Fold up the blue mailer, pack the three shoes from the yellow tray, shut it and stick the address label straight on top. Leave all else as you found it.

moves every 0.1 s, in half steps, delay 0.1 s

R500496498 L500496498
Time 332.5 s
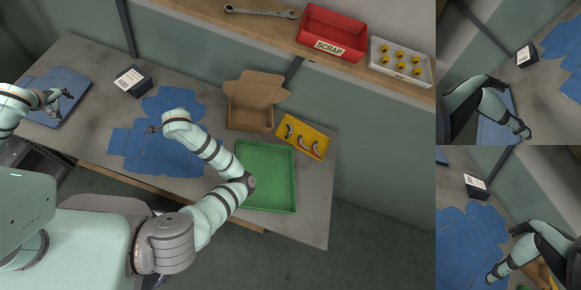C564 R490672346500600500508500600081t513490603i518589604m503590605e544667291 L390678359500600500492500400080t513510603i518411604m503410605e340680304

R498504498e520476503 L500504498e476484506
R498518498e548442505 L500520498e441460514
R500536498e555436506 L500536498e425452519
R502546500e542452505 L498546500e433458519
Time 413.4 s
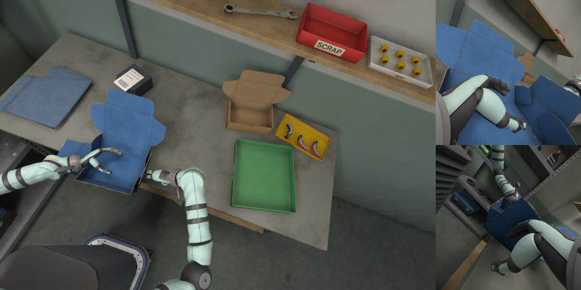C564 R471713305475597508409474531055t513506604i518573605m504573605e510681225 L429709320592524469466507406063t513499604i518422606m503423606e316702278

R500498498 Le502498502
hold
Rm499501500
hold
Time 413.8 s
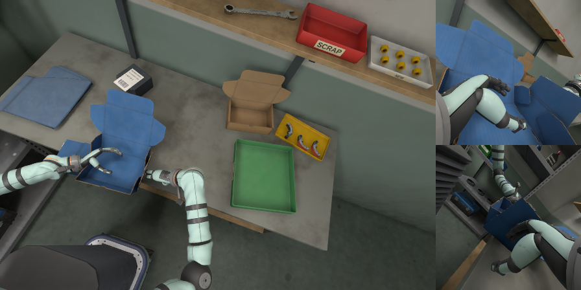C564 R471713305475597508409474531055t513506604i518573605m503573605e510681224 L430709320592524469466507406063t513499604i518422606m503423606e317702278

hold
R508494495t500495500i500504500m500506499 L486488503
R518492493498502502500t500490500i500510500m500513499 L474482508502502504500t500498501i500502500m500502500
R515492489495506508500t500486499i500511500m500517499 L476482508505506516500t500495500i500501500m501501499
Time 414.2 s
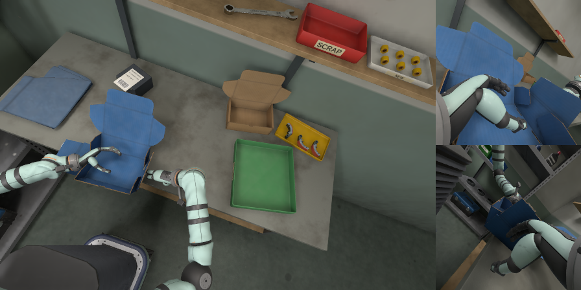C564 R473712304475596508409474532064t513501604i518578605m503579605e511681224 L427708321591525468466507406063t513498604i518423606m503423606e314700279

R509492487491508513500t500488499i500508500m501512500 L486484505508508526500t500491500i500504500m501502499
R507492485491510515500i500505500m501505501 L492486505508510530500t500499500i501500500m500500499
R505492486491510517500i500504499 L494488504510512533500t500503500i500501500
R503490486495510516500 L496488504511512535500i500499500
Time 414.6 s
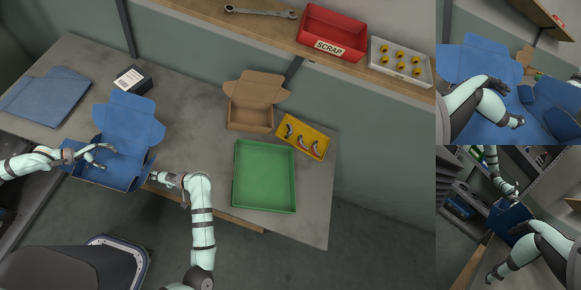C564 R475711301465593504415466540081t513489603i518588605m504590605e512682221 L425706323581546464458504410057t513494605i518425606m503424605e312692286

R505488486497510514500 L496490504510512533500m500500501
R507484485501510514500 L496494504512512531500
R505484486503510516500 L496496504514514531500
R505482488501512516500 L498502504518518527500
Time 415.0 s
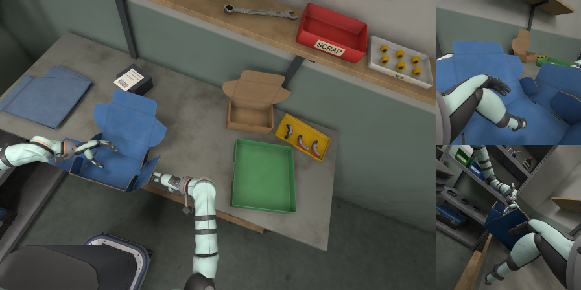C564 R476708299455589507423457546081t513489603i518586605m504590606e513683215 L424706324564568463449501414060t513497604i518424606m503424606e315682293

R505482488501512516500 L500510504520520523500
R505484486503510514500 L500514502522522523500
R505486488503510514500 L500514502522522523500
R501490492 L500514502522522523500
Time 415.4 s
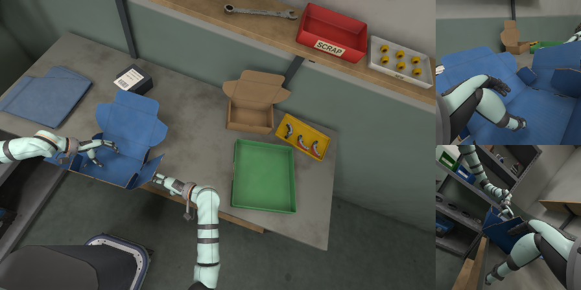C564 R477705296445583513433447552081t513489603i518586605m504590606e514685209 L423711325542584467433504425060t513497604i518424606m503424606e318677298

L500514502522522523500
R498496498 L498514502520522521500
L498514502520522521500
L500514502522522523500
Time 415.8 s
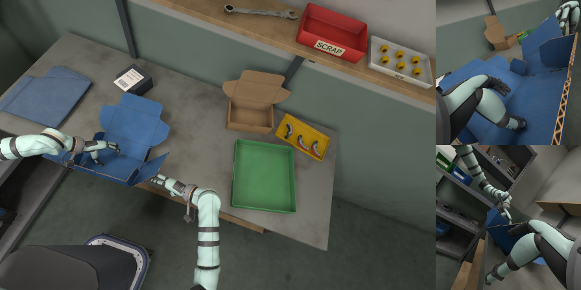C564 R477705296445583513433447552081t513489603i518586605m504590606e514686208 L423715327523594475421503439060t513497604i518424606m503424606e323674300

L500514502521520521500
L500522500517516517500
L498528500513512513500
L498536498506508506500
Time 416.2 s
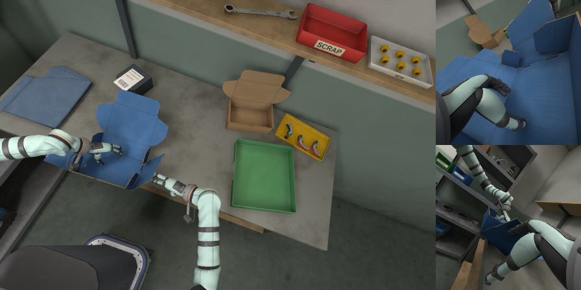C564 R477705296445583513433447552081t513489603i518586605m504589606e514686208 L423720327510598484415500448060t513497604i518424606m503424606e328673301

L498538498
L498524498500500500500
L496520496
hold
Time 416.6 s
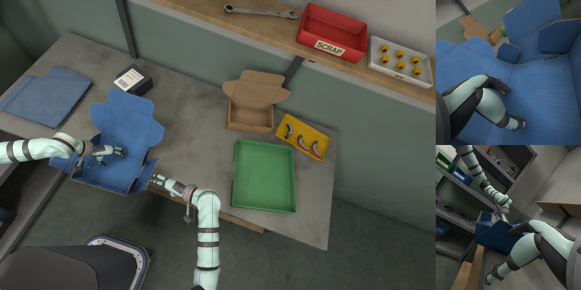C564 R477705296445583513433447552081t513489603i518586605m504589606e514686209 L423723327510599486414502449059t513496604i518424606m504424604e328675301

hold
Lt500501500
hold
R498496502 Lm499499503
R498496504 Lm499498503
hold
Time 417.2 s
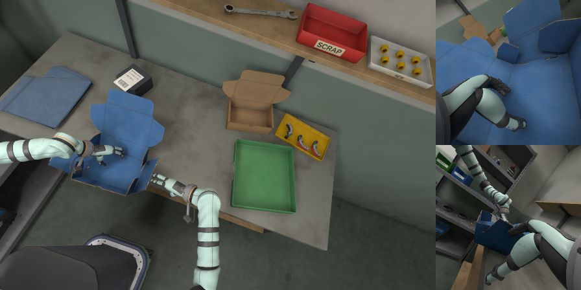C564 R477705296445583513433447552081t513489603i518586605m504589606e514686209 L423723327510599486414502449060t513497604i518424606m504425604e328675301

Lm499498503
hold
Lm499497503
L500520502t500501501
L511520507496502504500
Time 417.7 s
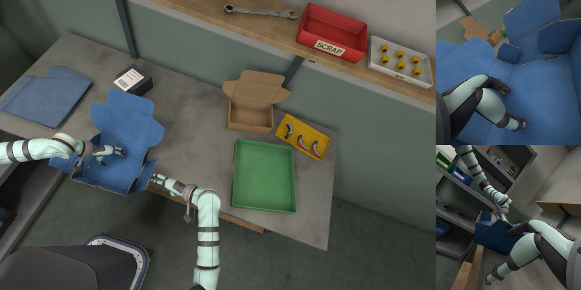C564 R477705296445583513433447552081t513489603i518586605m504589606e514686209 L423723328511599487414502449060t513498604i518424606m504427605e329675301

L517520513496504504500
L519520517t499497500m498491503
L515520513496502502500i500501500m499491502
L506520506496502502500t500492501i500504500m500492502
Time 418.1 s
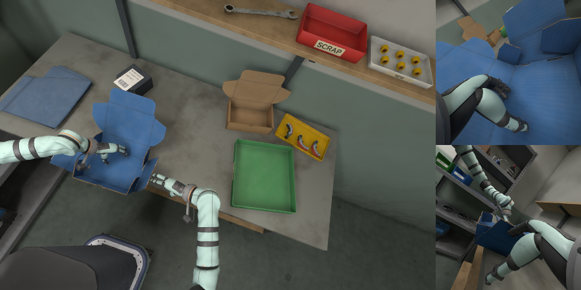C564 R477704296445583513433447552081t513489603i518586605m504589606e514686209 L427723330510599487413502451060t513502604i518424606m504434604e334675301

Lt500490501i500506500m500493502
Lt500490501i500503500m500491502
Lt500492501
R484494505500502502500 L500518502t500494501i500498500m499490503
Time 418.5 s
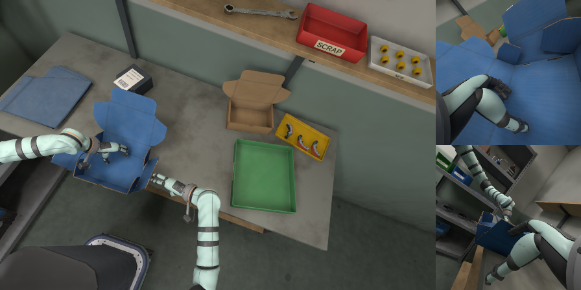C564 R477704296445582513433447552081t513489603i518586605m504589606e514686209 L427723331509599486413501451058t513503604i518428605m504435603e334674301

R457488513500504504500 L502518506
R439486518502506504500 L501518510t500495501i500498500
R433484521502506504500m500500499 L501518510t500496500
R437490520504504502500i500505498 L499518508i500498500
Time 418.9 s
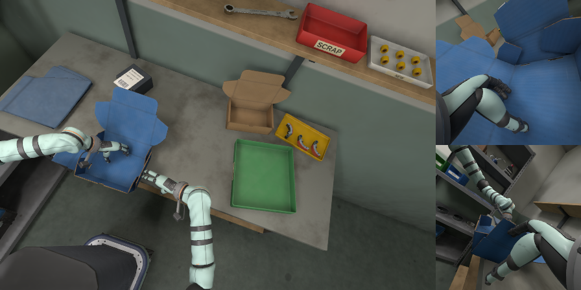C564 R464702300443581516437445554081t513489603i518585606m504589605e512688211 L428723333509599486413501452060t514503604i518426605m504434603e336674302

R439498520506500498500 L498518504t499494501
R443504518506498496500i500506498 Lt499494501
R449508518503496492500i501507497
R457514517501496488500 Lt499492501i500502500
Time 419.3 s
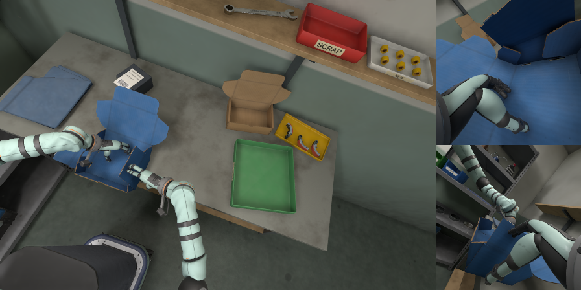C564 R453703304447583518433446551081t513489603i518589604m504588605e508691216 L428723333509599486413501452061t513503604i518426606m504432603e336674302

R465518515497496482500i501503499 Lt500490501i500503500m499495503
R477514510495498484500i500501500m500501501
R488508505i499500500
Ri500499500 Lt500492500i500499500m499495502
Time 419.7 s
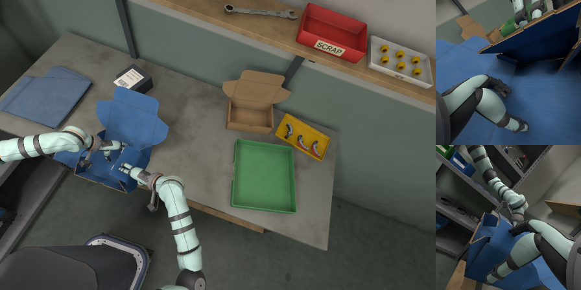C564 R449706306454587516428453551081t513489603i518590604m504590605e507689221 L428723333509599486413501452059t513502604i518429606m504431603e336674302

Lt499494500m499494502
Rm499499500 Li500498500
R506492498498506498500 Lt500496501i500498500
R517474487496520494500
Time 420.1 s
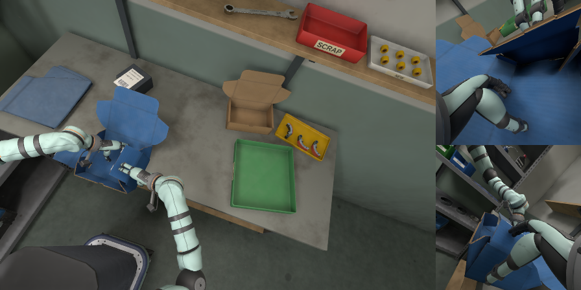C564 R450704305455588517430454554081t513489603i518589604m503591605e508689220 L428723333509599486413501452060t513502604i518427606m504431603e336674302

R521464480493528490500m499498500 Li500498500
R513462483489528489500 Lm499493503
R503462488487526487500m501500500
R497464490485524485500 Lt500493501i500502500m500494503
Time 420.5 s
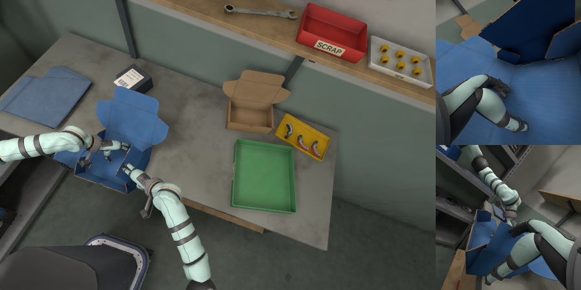C564 R453697301467593518440465571081t513489603i518589604m503589605e516679215 L428723333508599486413500452060t513502604i518425606m504432603e336674302

R493466490483524483500 Lt500491501i500503500m500495503
R493466490483524483500 Lt500490500i500503500
R493466492483524483500 Lt499491500m499495502
R494466494483524483500 Lt499492500
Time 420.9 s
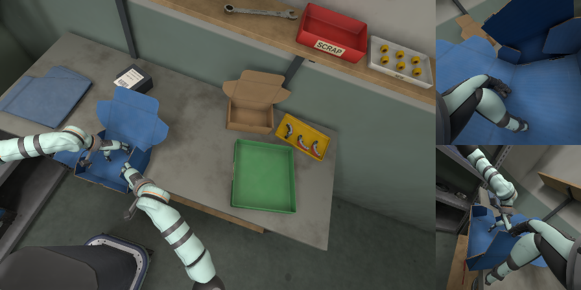C564 R452691299481597512449480584081t513489603i518589604m504590605e519667220 L428723333509599486413501451058t513501604i518428606m504431603e336674302

R492466495481524483500 Lt499494501i500499500
R492466495481524485500 Lt500495501i500498500m499494503
R494474496487520487500 Lt500496501
Lt500497500i500498500
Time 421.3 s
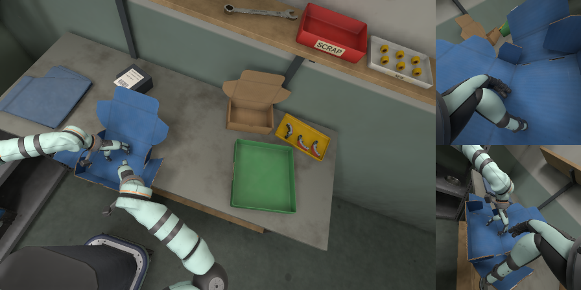C564 R451684297493600502463496593081t513489603i518589604m504590605e518656228 L428723333508599486413500452058t513500605i518427606m504432603e336674302

Lm499493502
hold
R500498502
R490506503500508498500t500502500i500496501m500499500 Lt500498501i500499500
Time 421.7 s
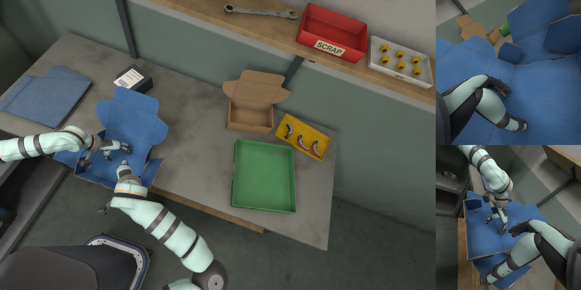C564 R451684297494600502463496593081t513489603i518589604m504590605e518656228 L428723333508599486413500452059t513500604i518426606m504432603e336674302

R474520502500522496500t500507502i499493502m500497500
R462528503500532494500t500503501i500497501
R458530505501534492500i500501500 Lt500498500
R456530505501534492500t500499500 Lt500496500i500501500
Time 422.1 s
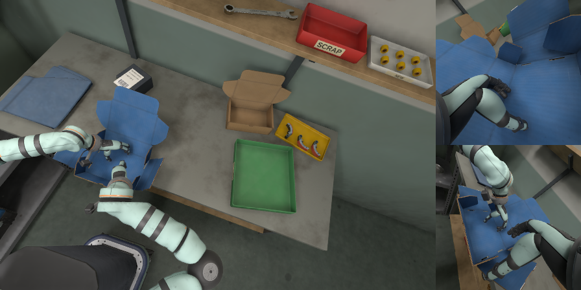C564 R444690298499600503483497599080t513493604i518585605m504587605e513657236 L428723333508599486413500452059t513500605i518425606m504432603e336674302

R458530505502534494500 Lt500494500i500502500m499494502
R458532507502534494500 Lt500495501
R459534509501534492500
R466544506504528494500 Lt500497501i500499500
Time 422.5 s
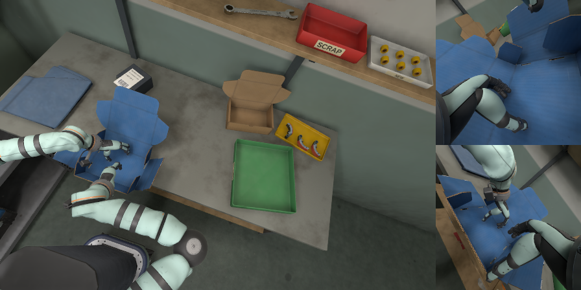C564 R435697299505600503509496600081t513492604i518587605m504587605e501659249 L428723333508599486412500452058t513499605i518427606m504431603e336674302

R478564504506518496500 Lt500497500
R490578501508510497500 Lm499494503
R496586498508504499500
R500578498506500500500
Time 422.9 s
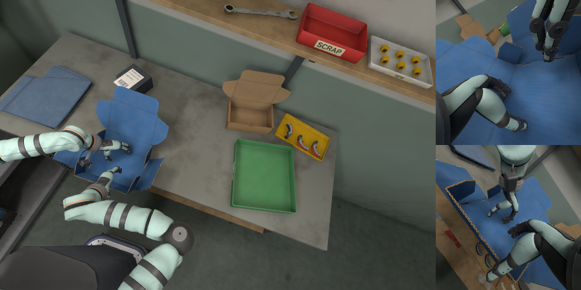C564 R432713299508599508518491598081t513492604i518587605m504587605e496670250 L428723333508599486412500452058t513500604i518426606m504431603e336674302

R500562502504500500500
R503540510
R507520518 Lt500498500
R510506525496500500500 Lm499493502
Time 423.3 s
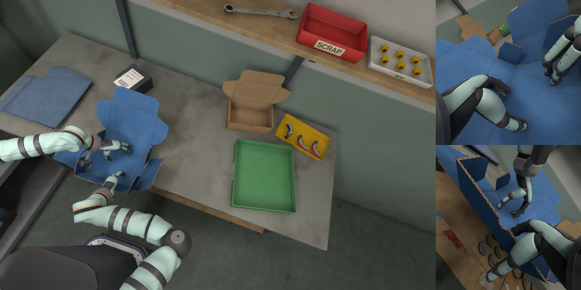C564 R433723301508599509518489598081t513492604i518587605m504587605e495676248 L428723333509599486412501452058t513500604i518426606m504431603e336674302

R510498529494500500500e499482510
R508500528492500503500e499482510
R508506522490500503500
R505512514488500503500
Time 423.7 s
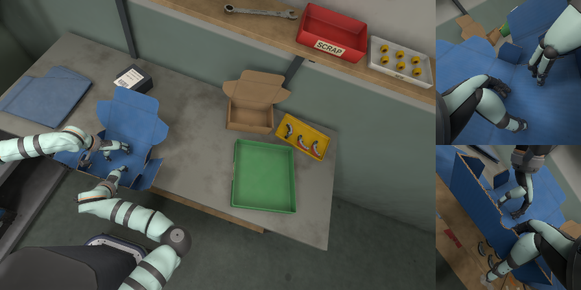C564 R435723307507600503518496598081t513492604i518587605m504587605e495672250 L428723333509599486412501452058t513500604i518426606m504431603e336674302

R502512506486500503500
R502514502488500501500t500499500 L496496498i500499500
L492456497i500498499
L486430501492496495500t500501500i500497499m500495501
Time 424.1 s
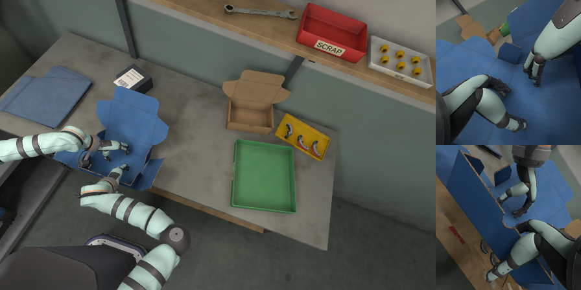C564 R435723307507600500518499598081t513492604i518586605m504585604e494672251 L427717332509598485413500451061t513498604i518425605m503425605e335672302

Rm500502502 L478436506485490489500i500498500m500497500
L472454508481486483500
Rm499503503 L469466512477484482500
Rt500501500 L467472514475482482500
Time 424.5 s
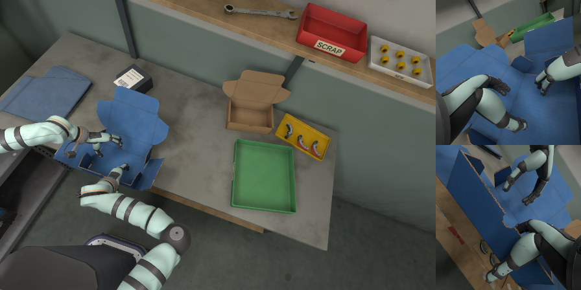C564 R435723307507600500518499598081t513491604i518586605m503586604e494672251 L422708334521594474418502443064t513499604i518423605m503423605e327669303

L469474514477482480500
Rm500503502 L469474514477482480500
L469472514477482482500
Rm500504502 L469474512477482482500
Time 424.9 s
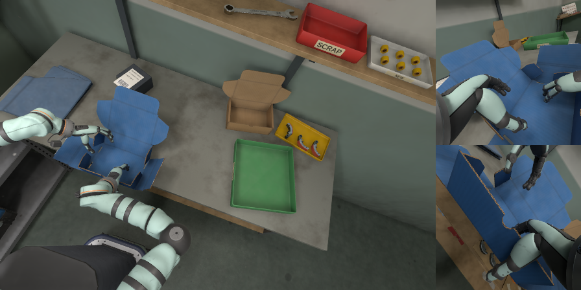C564 R435723307507600501518498598081t513492604i518587605m503585605e494672251 L415702336539584462427503432064t513499604i518423605m503423605e318670300

L471476512475482480500
L475480514476484478500
L481492513480484477500
Rm500505501 L491502513480482477500
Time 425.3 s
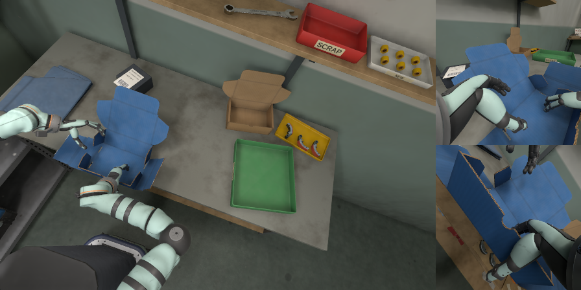C564 R434723307507600501518498598081t513492604i518587605m503585606e494672251 L410698339559567455438501421064t513499604i518423605m503423605e312673297

L495506514480482475500
L497508514482484475500
L497510514482484475500
Rt500500499 L497510514482482473500
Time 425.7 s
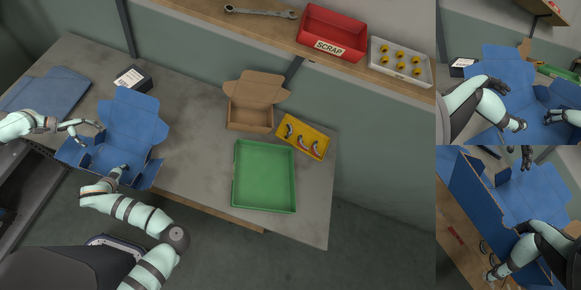C564 R434723307507600501518498598081t513492604i518587605m503586606e494672251 L409699342574550454447500415064t513499604i518423605m503423605e311680293

Rm501505500 L497508514484482475500
Rt501500499 L497508512482482475500
Rt501501500 L495508512482482475500
Rt501503500 L497506510487486481500
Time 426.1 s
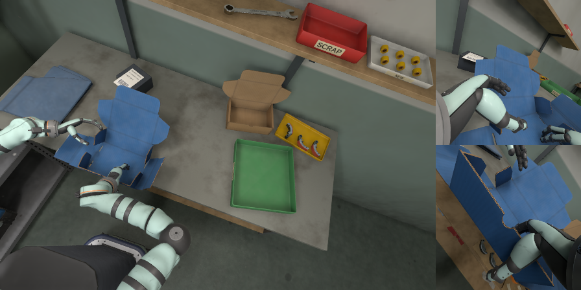C564 R435723307507600501518498598081t514493603i518587605m503589605e494672251 L408700345588527461460497408064t513499604i518423605m503423605e311689288

Rt500504501m501502501 L500502506493494490500
L502500502
Rm501501502
hold
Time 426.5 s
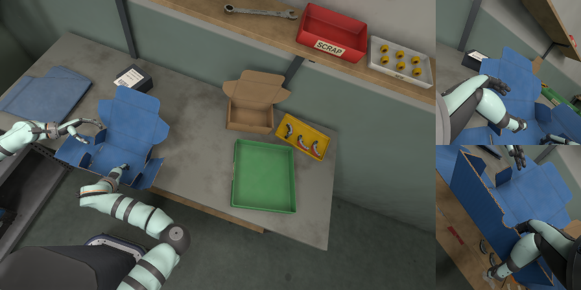C564 R435723307507600501518498598078t514497604i518587605m503588605e494672251 L408700346589524462461496408064t513499604i518423605m503423605e311691286

Ri500499501
Rm501500502
hold
Rt499500500
R502516498m502500501 L506506502496500500500
Rm502499501 L516522505484500501500
L520528501482500501500
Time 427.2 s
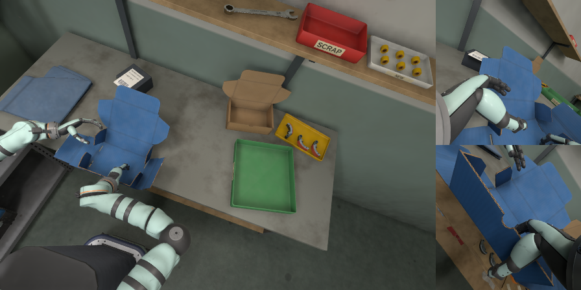C564 R435723307507600501518498598078t513497604i518586605m503588605e494672251 L409701346589523461461494408064t513499604i518423605m503423605e313691287

Ri500501500 L509524487492500497500
L494514474502500494500
Rm501499502 L490504467506500494500
Rm501498502 L490500467506500494500
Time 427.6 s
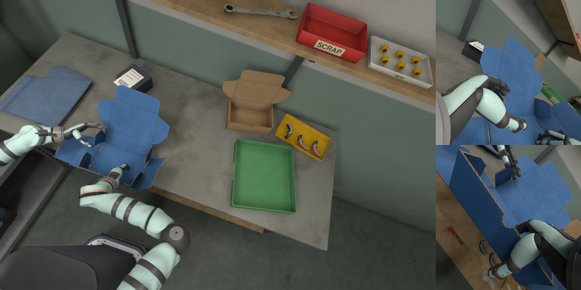C564 R435723307507600501518498598078t513497604i518586605m503588605e494672251 L410706342590519460461491408064t513499604i518423605m504422605e312695283

L490502467504500496500m499501501
L490506467504500498500
Rm502497502 L490510471506500496500
Rt501500500 L494512476508502493500m498502500
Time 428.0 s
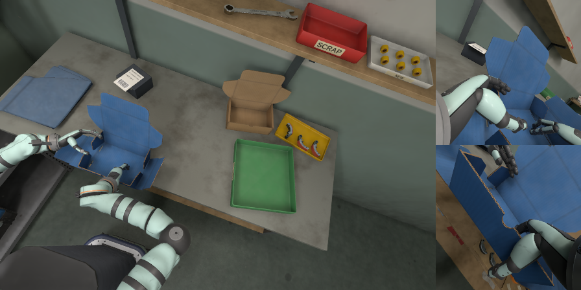C564 R435723307507600501518498598078t513497604i518586605m503588605e494672251 L407706334591517461461497408064t513499604i518423605m505421605e308699277

L497512482508502493500
Rm502496503 L499512490510500493500m497502500
L500510496510500495500
L500508500508500497500
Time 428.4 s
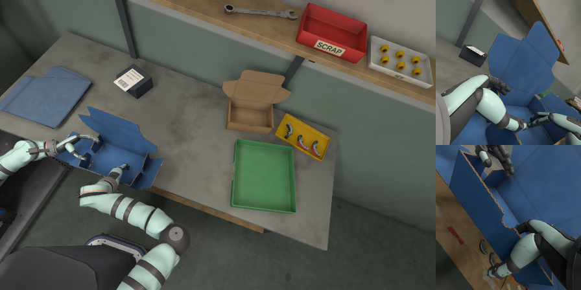C564 R435723307507600501518498598078t514497604i518586605m503588605e494672251 L406708332591516462461506408064t513499604i518423605m505423605e310704272

Rm502495502 Lm497501500
Rt499500500 Lt498500500m497501500
Lm496501500
Lt497500500m496500500
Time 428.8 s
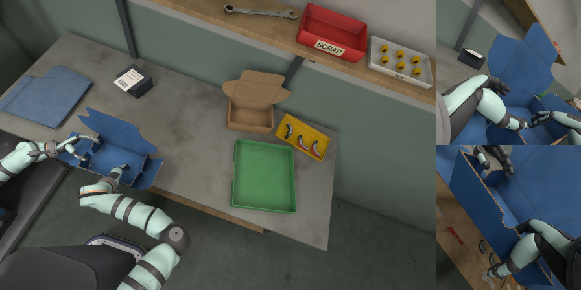C564 R435723307507600501518498598078t513497604i518586605m504588605e494672251 L406708332591516463461509408063t515499604i518423605m504423605e310705271

R502496496t499504501i500496500m500494500
R502454496t499503501i500491500m500489500 Lt496500500
R502418498494496502500t500502501i500490500
R504414500496488502500t500499500
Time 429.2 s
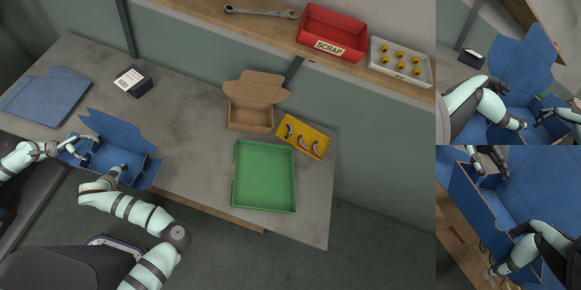C564 R435712307506600498516501599065t513499605i518576606m504578605e496666252 L406708332591516463461509408063t513499604i518423605m504423605e310705271

R508434501496480504500t500498500i500499499m500495500 L500504496
R513456507498472506500i500502500m500499500 Lt497500500m496499500
R517470511498466506500t500512501i500494500m500496500
R519476513498462506500t500500499i500499500m500498500 L502504500498500500500t497500500
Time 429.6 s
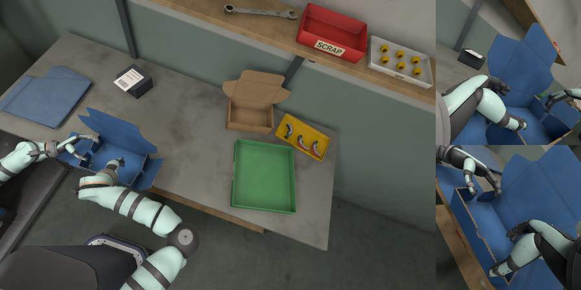C564 R437704308503600498497503600063t513500605i518575606m504575605e502661249 L406708332591516463461509408063t513499605i518423605m504423605e310705271

R517476513498462506500t500501499i500498500
R517476515498464506500t500499499 L502504502500500498500
R517476517500464506500t500504500 Lt497500500
R517476515500464506500t500509501i500495500m500496500 L500506500m496499499
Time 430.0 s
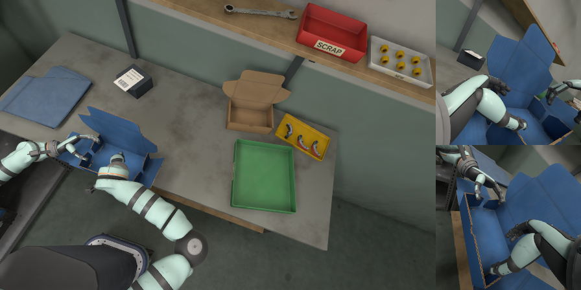C564 R441698312499600497466502594057t513504605i518573606m504573605e506659244 L407708332592516463461511408064t513499605i518423605m503422605e311705271

R515476515498462506500t501521499i500487499m500492499 Lt497500500
R515476517498462506500t500501500i500501500m500499500
R521476515501466508500t500495499m500503500 Lm497500500
R534480504501472510500 Lt498502499m498501500
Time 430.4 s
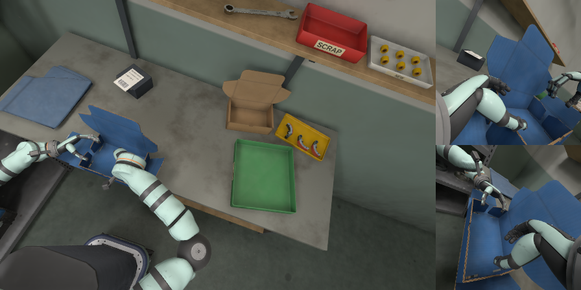C564 R446693315494600496442500582050t513509605i518572606m504571605e508658243 L406708332592516463461511408064t513499605i518423605m503422605e311706271

R553482486501482512500 Lt500497500i500503500m500502500
R576484465503492516500t500498500 Lt500492500i499506500m500504500
R589486452503500520500
R593488447502502522500 Lt499496500i500501500m498501500
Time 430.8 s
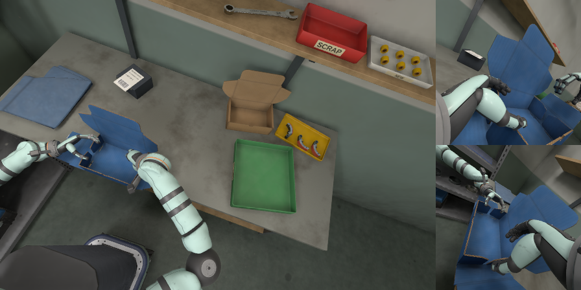C564 R459690309483599497439492579055t513506604i518573606m504573605e517659229 L406708332592516463461511408055t514494605i517428605m505424605e311706271

R587496450502502524500 Lt499500500i500498500
R571510457504502528500 Lt499502500i500497500m498499501
R562522464504502532500 Lt499503500i500497500
R556528466505500536500 Lt499503500
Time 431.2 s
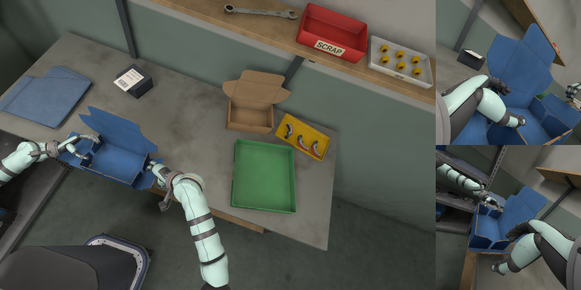C564 R477693298460591501444474579055t513505604i518573606m504573605e522663211 L407708332592516463461510408058t514495605i517425605m505423605e311706271

R542536471505500538500 Lm498500500
R523550478507500536500 Lt499502500i500499500
R495556488506500532500
R466548500508500528500
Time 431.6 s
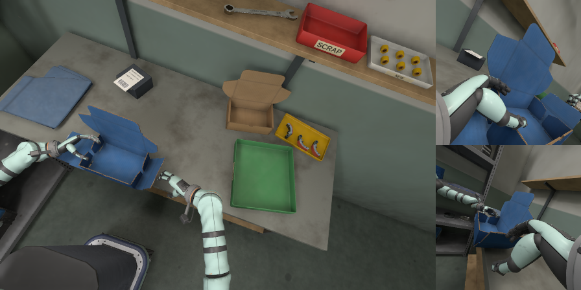C564 R480702295439579505452458577055t513505604i518573606m504573605e519677204 L407708332592516463461510408060t514497605i517424605m505423605e311706271

R447524512513496519500 Li500499500m498500500
R439490522520492505500 Lt499501500
R444472528524488496500
R452474529528486492500 Lt498500500
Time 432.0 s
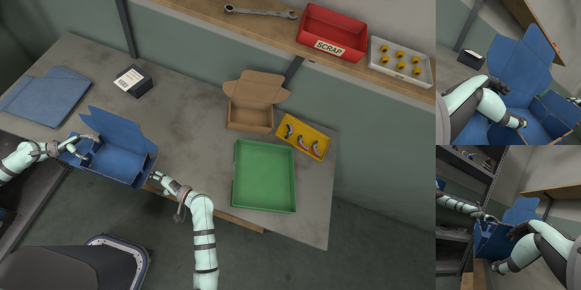C564 R467701300434574513450443565055t513505604i518573606m504573605e514686208 L407708332592516463461510408062t514497605i518423605m505423605e311706271

R467484522524488492500 Lt498497500i500502500m498501500
R485492511 Lt499496500i500503500m498502500
L500502498
R500498498500500500500i500500499 Lt498499500i500501500m498501500
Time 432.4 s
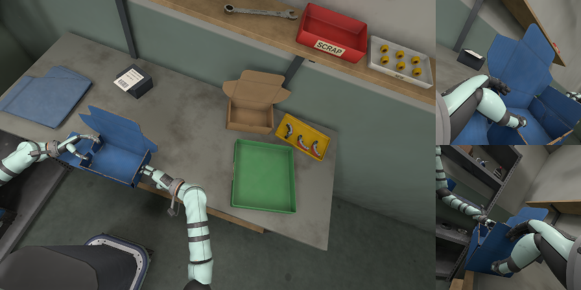C564 R464700303435574516446440559055t513505604i518573606m504573605e512687212 L407708332592516463461510408057t514495605i517426605m505423605e311706271

Li500499500m498500500
Lt498501500
Ri500501500 Lt499501500
R492498503504498500500 Lt499502499i500499500
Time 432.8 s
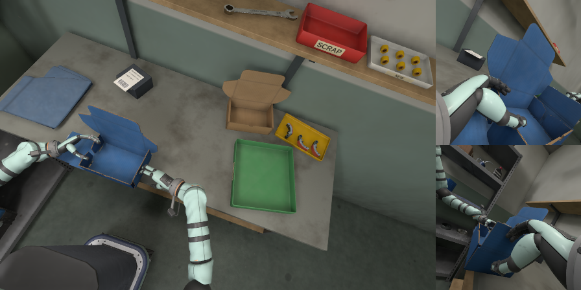C564 R464700303435574516446440559055t513505604i518572605m504573605e512687212 L407708332592516463461510408059t514496605i517425605m505423605e311706271

R481498513514492501500 L498502498m498500500
R469500520524488500500 L498502496496500502500i500499500
R465502522528486502500i500501501 Lt498502500i500499500
R465506520528486504500e466524532 L498502496
